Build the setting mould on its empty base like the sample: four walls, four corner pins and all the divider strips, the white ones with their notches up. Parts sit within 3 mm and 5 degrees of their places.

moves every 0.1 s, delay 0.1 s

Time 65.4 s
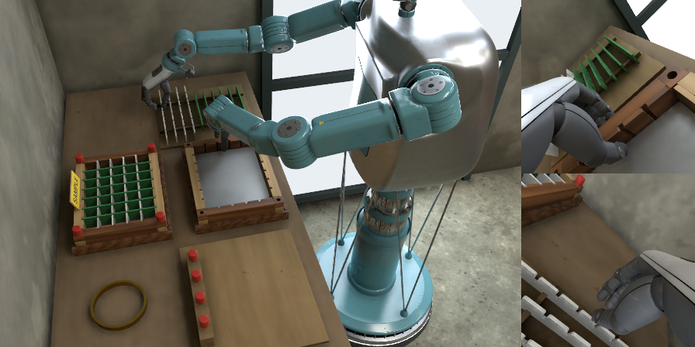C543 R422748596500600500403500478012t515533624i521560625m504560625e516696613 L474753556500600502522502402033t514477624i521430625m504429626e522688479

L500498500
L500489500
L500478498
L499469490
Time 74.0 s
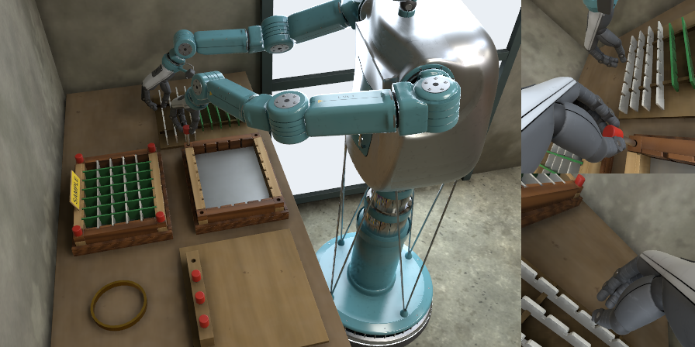C543 R422748596500600500403500478012t515533624i521560625m504560625e516696613 L450736551497600499580502440013t515469624i521441625m504440626e518675484

L501510500
L501513500
L500515500
L500516500
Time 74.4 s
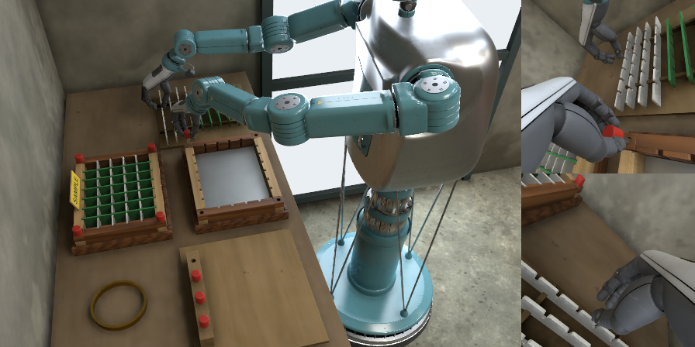C543 R422748596500600500403500478012t515533624i521560625m504560625e516696613 L450741551497600499580502440013t515469624i521441625m504440626e519678486

L500514500500500501500e504513503
L500512500
L500509500
L500506500
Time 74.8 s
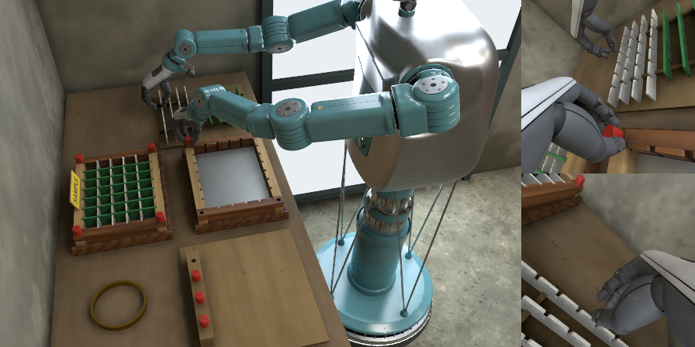C543 R422748596500600500403500478012t515533624i521560625m504560625e516696613 L450746551496600499580502440013t515469624i521441625m504440626e520682487

hold
Lt501492498m500503499
L500500500
hold
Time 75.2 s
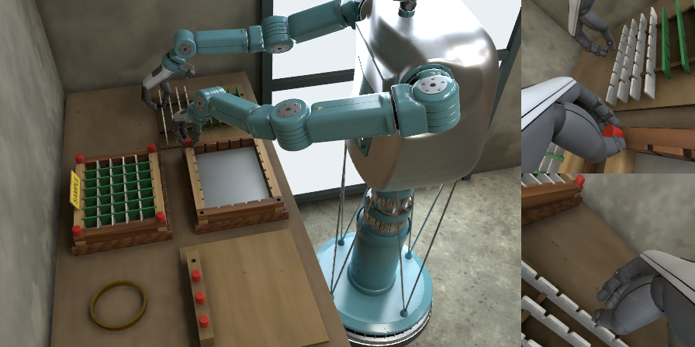C543 R422748596500600500403500478012t515533624i521560625m504560625e516696613 L450747551496600499580503440013t515469624i521441625m504440626e521683487

Lt501494499i500503499
Lt500498500i500501500m500501500
Lt500501500i500499500m500499500
Lt500501500i500499500m500499500
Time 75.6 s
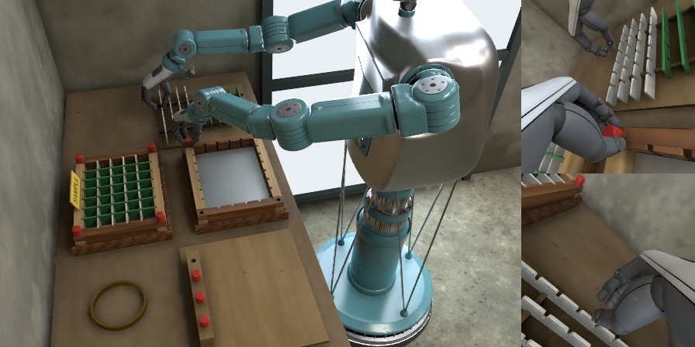C543 R422748596500600500403500478012t515533624i521560625m504560625e516696613 L450747551496600499580503440014t516469625i522440626m503440626e521683487

Lt500502500i500498500m500498500
Lt500503500i500497500m500497500
Lt500506500i500493500m500493500
Lt500508500i500491500m500491500
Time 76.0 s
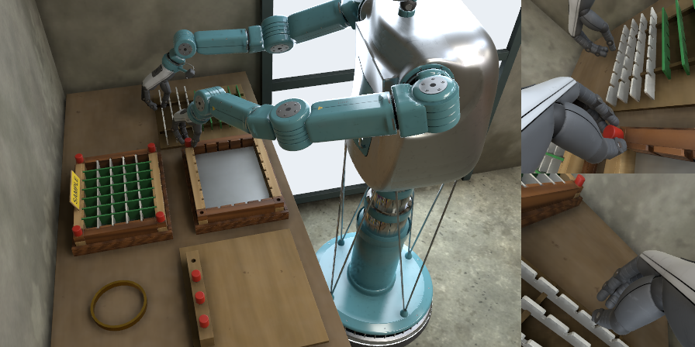C543 R422748596500600500403500478012t515533624i521560625m504560625e516696613 L450747551496600499580503440022t515473625i522436626m503436626e521683487

Lt500505500m501493499
Lt500502500
Li499499500
hold
L500498500
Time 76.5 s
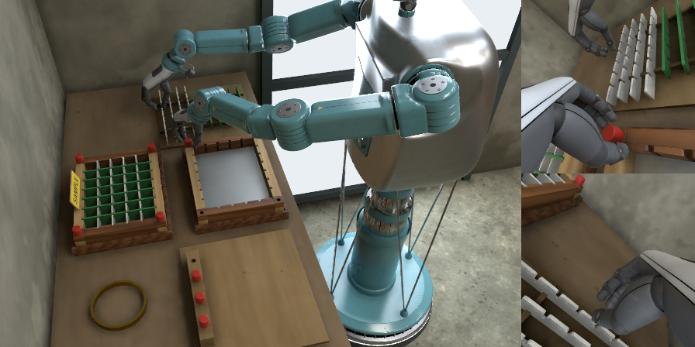C543 R422748596500600500403500478012t515533624i521560625m504560625e516696613 L450747551496600499580503440034t515478625i521429626m504429625e521683487

L500489500
L500479496
L502477481
L505482464500501499500
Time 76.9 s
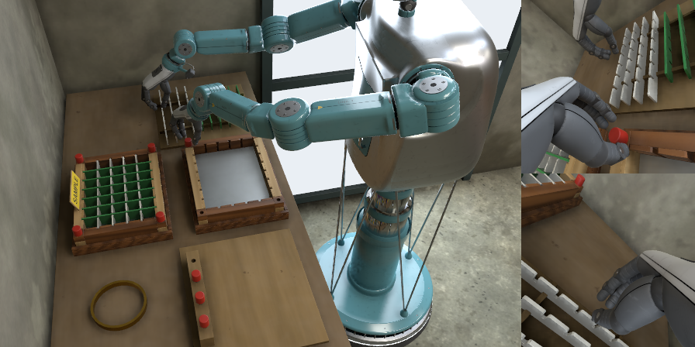C543 R422748596500600500403500478012t515533624i521560625m504560625e516696613 L450741550496600499580503439034t515478625i521429626m504429625e519680481

L506490452500503499500
L507496447500504499500e504496446
L507500445500505499500e508497448
L507500445500505499500e512498451
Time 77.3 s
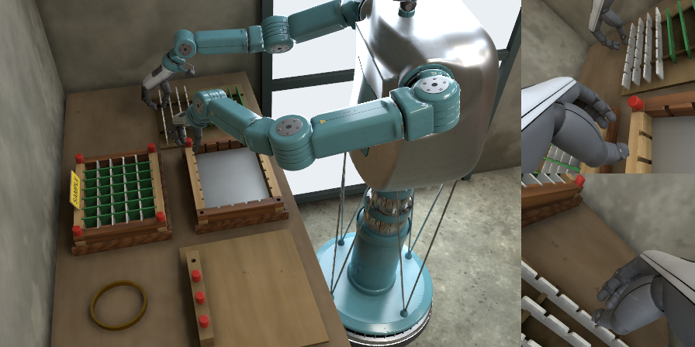C543 R422748596500600500403500478012t515533624i521560625m504560625e516696613 L453738530496600499577502436034t515478625i521429626m504429625e521678458

L507500445500505499500e515499455
L507500445500506499500e517499459
L507501445500506499500e518500462
L507501446500505499500e519500466
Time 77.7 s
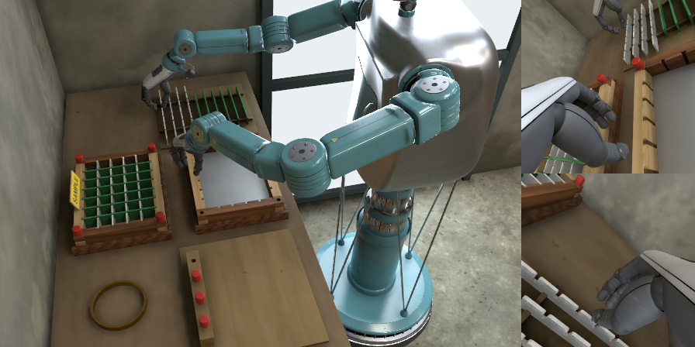C543 R422748596500600500403500478012t515533624i521560625m504560625e516696613 L456737506497600499572502430034t515478625i521429626m504429625e528678440

L507501446500505498500e520500469
L506499445500506499500e519500473
L507500445500506499500
L507500445500505499500
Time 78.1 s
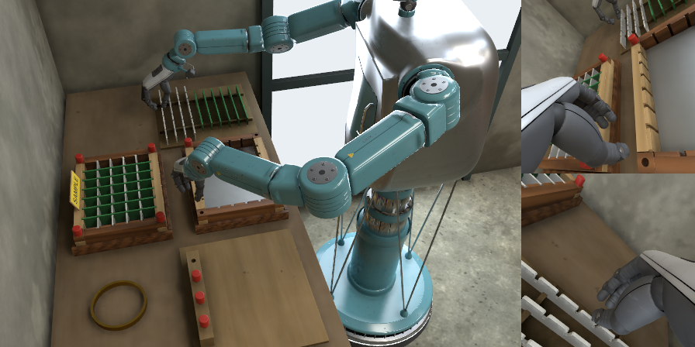C543 R422748596500600500403500478012t515533624i521560625m504560625e516696613 L459738486498600500567501425034t515478625i521429626m504429625e534678431

L507501445500505499500
L506500445500506499500
L506500445499506499500
L507500446499505499500e509497491
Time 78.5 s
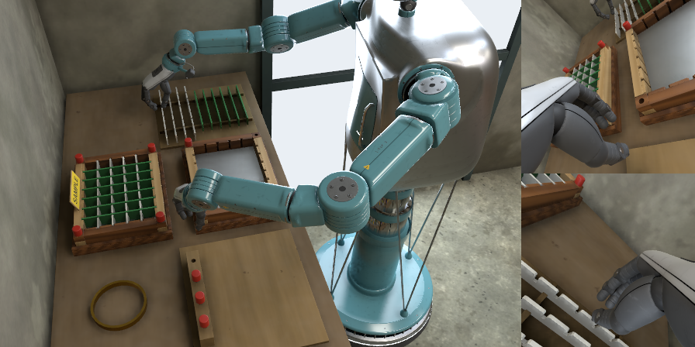C543 R422748596500600500403500478012t515533624i521560625m504560625e516696613 L462738463499600501561501420034t515478625i521429626m504429625e542679423

L507500448500504500500e506497493
L506501452500504500500e503498497
L505505461
L503507472
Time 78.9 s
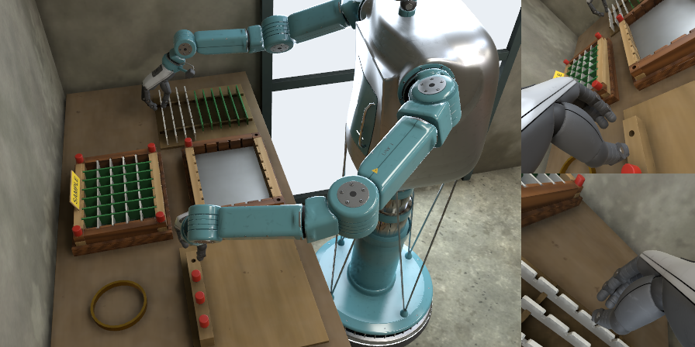C543 R422748596500600500402500478012t515533624i521560625m504560625e516695613 L465738439500600501555501416034t515478625i521429626m504429625e545678420

L502505485
L500502495
hold
hold
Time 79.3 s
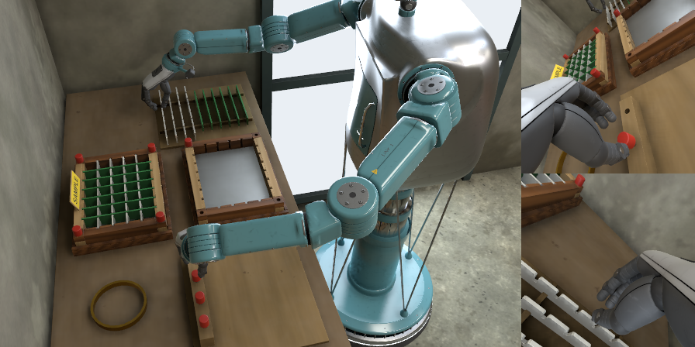C543 R422748596500600500403500478012t515533624i521560625m504560625e516695613 L466740433500600500555500416034t515478625i521429626m504429625e545679420

hold
L500510501
L500519501
L499521501
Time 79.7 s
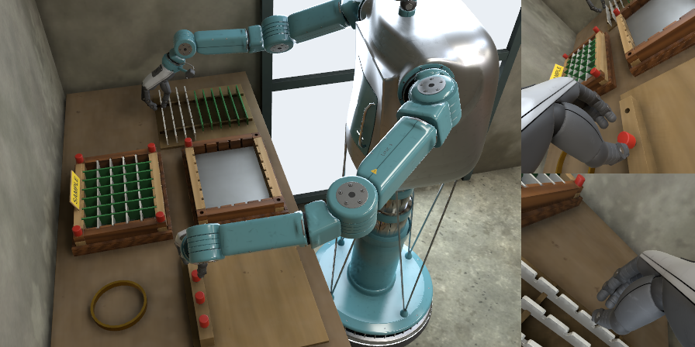C543 R422748596500600500403500478012t515533624i521560625m504560625e516695613 L466742433500600500555500416034t515478625i521429626m504429625e544681422

L499516500
L500508500499500500500
hold
hold
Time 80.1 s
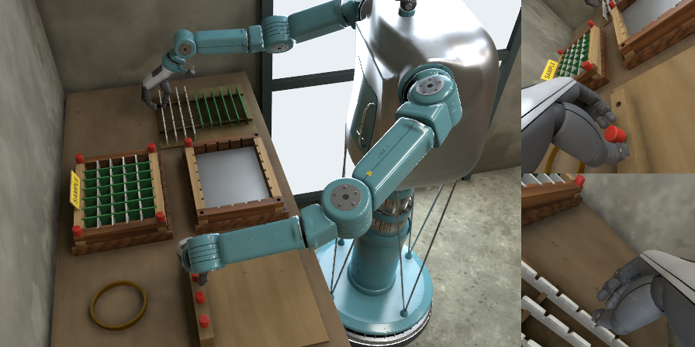C543 R422748596500600500403500478012t515533624i521560625m504560625e516695613 L465748434500600500555500416034t515478625i521429626m504429625e543683423

Lt500496500i500503500m500502500
Lt500494500i500506500m500505500
Lt500494500
Lt500495500i500506500m500505500
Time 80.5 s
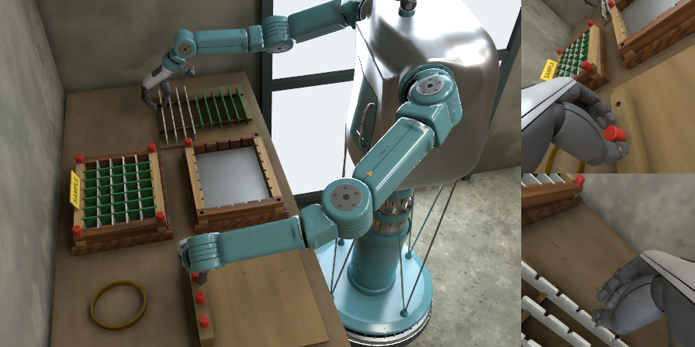C543 R422748596500600500403500478012t515533624i521560625m504560625e516695613 L465748433500600499555500416028t515475625i521432626m504431625e543683423

Lt500495500i500506500m500505500
Lt500495500i500506500m500505500
Lt500495500i500506500m500505500
Lt500500499i500501499m500505500
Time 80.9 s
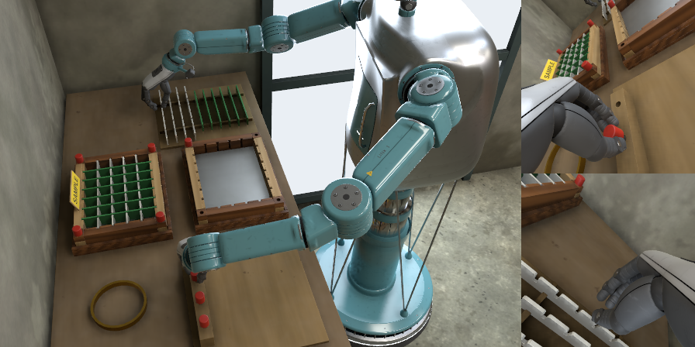C543 R422748596500600500403500478012t515533624i521560625m504560625e516695613 L465748433500600499555500416016t516469625i521439626m504437625e543683423

L500501500t500497499i500503499m499500500
Lt500492498i500505498m500500499
Lt501488497i500507498m500501499
Li500507498
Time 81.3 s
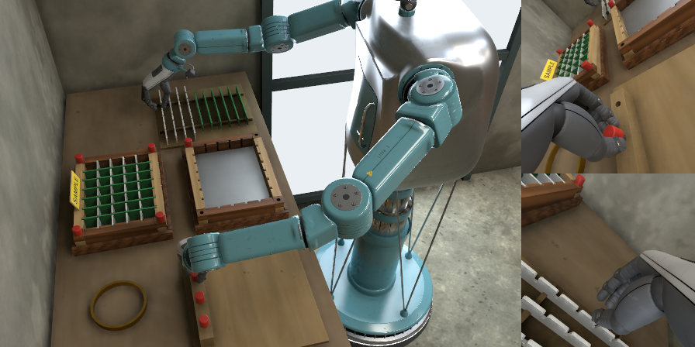C543 R422748596500600500403500478012t515533624i521560625m504560625e516695613 L465748433500600499555500416014t515468625i521440626m504438625e543683423

L500498500i499508498m500503499
L500489500
L500477500
L501464504t501490497
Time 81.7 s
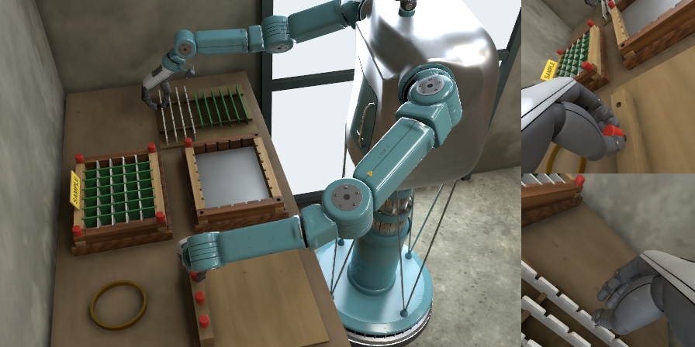C543 R421748596500600500403500478012t515533624i521560625m504560625e516696613 L465746433500600499555499416013t515468624i521441626m504439625e544682422

L502457510
L506465526e511482486
L511478542501499499500m500504498
L515491551501497499500t501489497i500508497
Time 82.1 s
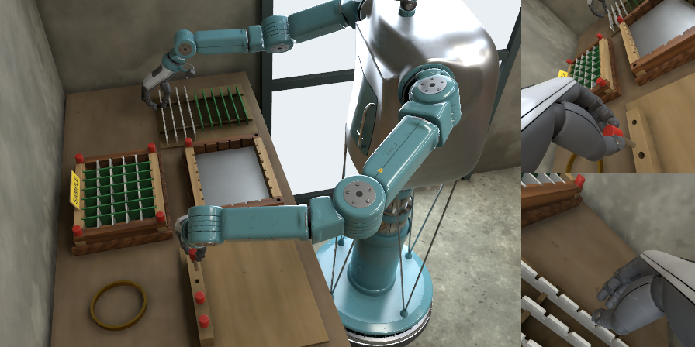C543 R422748596500600500403500478012t515533624i521560625m504560625e516696613 L467730441500600499555499416013t515468624i521441626m504439625e549674416

L515497554500496500500
L515500555500495500500
L514499555501495500500
L515500555501495500500e493497504
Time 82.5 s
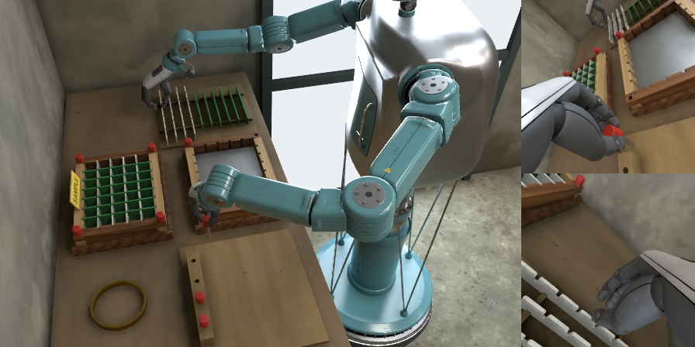C543 R422748596500600500403500478012t515533624i521560625m504560625e516696613 L472729461500600499559499419012t515468624i522441625m504439625e550674415

L515500555501495500500e490498507
L515500555501495500500e486499511
L514500555501495500500
L514500555501495500500
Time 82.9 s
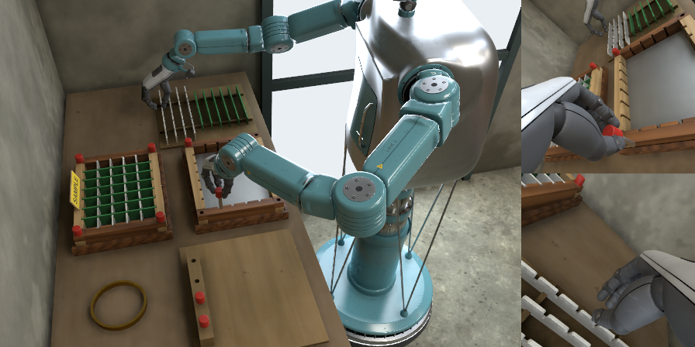C543 R422748596500600500402500478012t515533624i521560625m504560625e516696613 L479729484500600499565500424012t515468624i522441625m504439625e546673418

L515500554501495499500
L515500554500494499500
L515500554500494500500
L514500555500495500500e475507535
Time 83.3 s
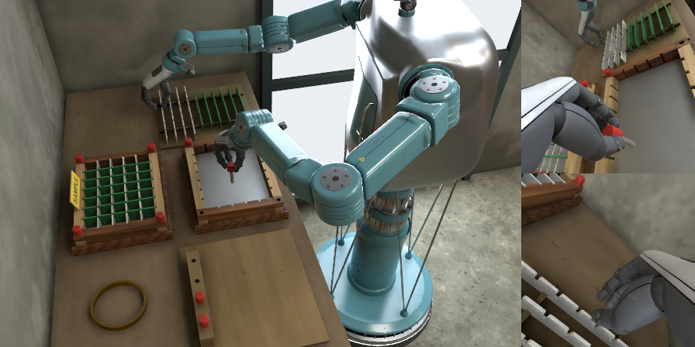C543 R422748596500600500403500478012t515533624i521560625m504560625e516696613 L485729510500600499571499430012t515468624i522441625m504439625e534677430

L514500554501495500500e476506539
L514499554501495501500
L515500555500495500500
L515500555500495500500
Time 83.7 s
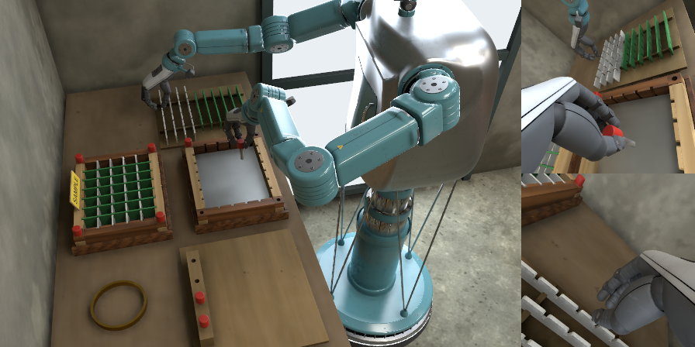C543 R422748596500600500402500478012t515533624i521560625m504560625e516696613 L491728533500600500576500435012t515468624i522441625m504439625e525680448

L514500553500495500500
L513500548e490503547
L512502542501498500500e493501542
L508507531e498505530
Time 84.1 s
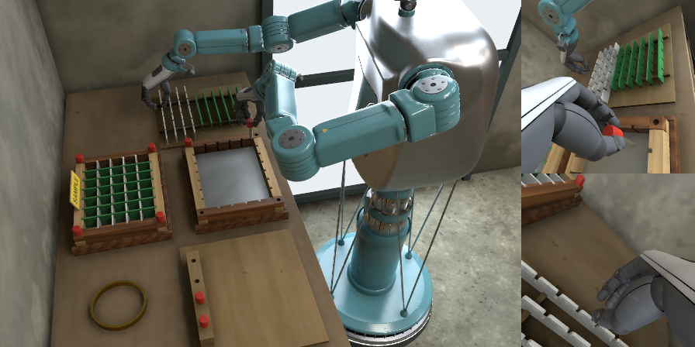C543 R422748596500600500403500478012t515533624i521560625m504560625e516696613 L496729553500600500579499439012t515468624i522441625m504439625e521682464

L505512519
L503509508
L501504502
hold
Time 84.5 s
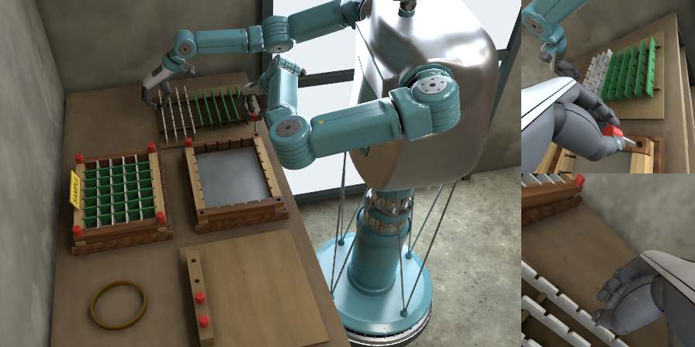C543 R422748596500600500403500478012t515533624i521560625m504560625e516696613 L499732562500600500580500440012t515468624i522441625m504439625e520684473

L500500500
hold
L501502500500500502500
L502506501500500504500
L503508501500500504500
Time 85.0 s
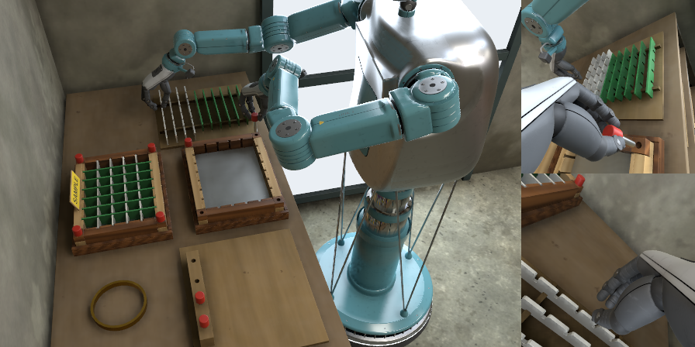C543 R422748596500600500403500478012t515533624i521560625m504560625e516696613 L499733562498600500580502440012t515468624i522441625m504439625e521685473

L502507501
L500506500500500501500
L500506500
L500507500
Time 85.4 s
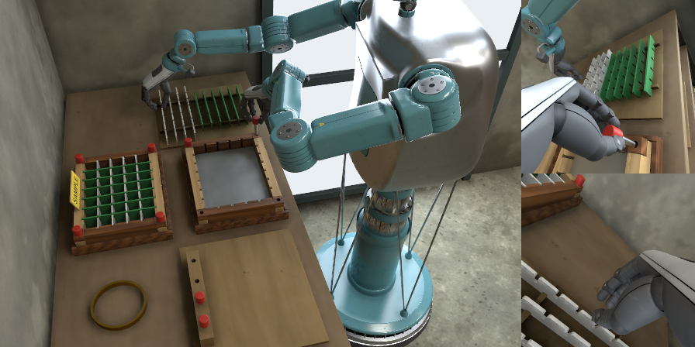C543 R422748596500600500403500478012t515533624i521560625m504560625e516696613 L499736562495600500580504440012t515468624i522441625m504439625e521687474

L500510500
L500513500
L500515500
L500515500
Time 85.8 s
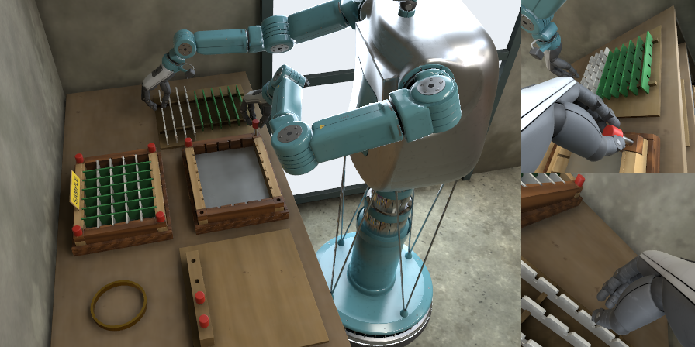C543 R422748596500600500403500478012t515533624i521560625m504560625e516696613 L499741562495600500580504440012t515468624i522441625m504439625e522690474

L500514500
L500512500
L500510500e501502500
L500507500
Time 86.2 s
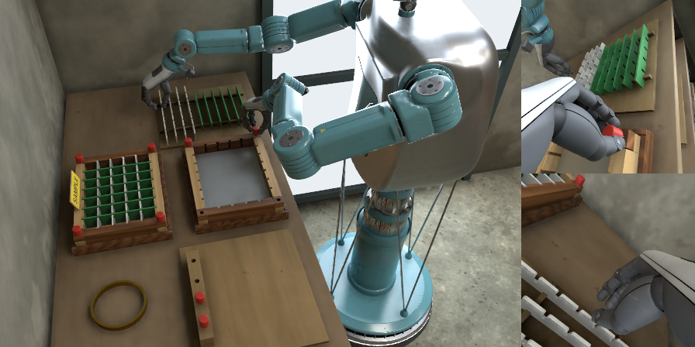C543 R422748596500600500403500478012t515533624i521560625m504560625e516696613 L500746562495600500580504440012t515468624i522441625m504439625e523692474

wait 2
Lt501492498i499506498m501503499
Lt500497500i500502500m500501500
Lt500501500i500499500m500499500
Lt500501500i500499500m500499500
Lt500502500i500498500m500498500
Lt500502500i500498500m500497500
